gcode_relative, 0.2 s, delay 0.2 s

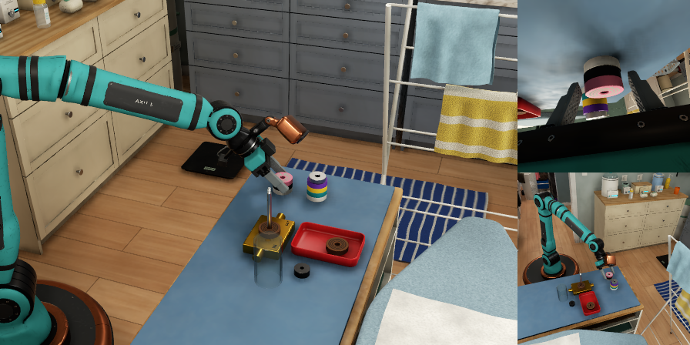R 769 143 44, 64 3 -77, -6 100 -1, 66. Camera 759 -1250 937, -3 85 -53, 100 3 -1

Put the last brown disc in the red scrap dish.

G91 G1 X-18.3 Y-16.4 Z23.4
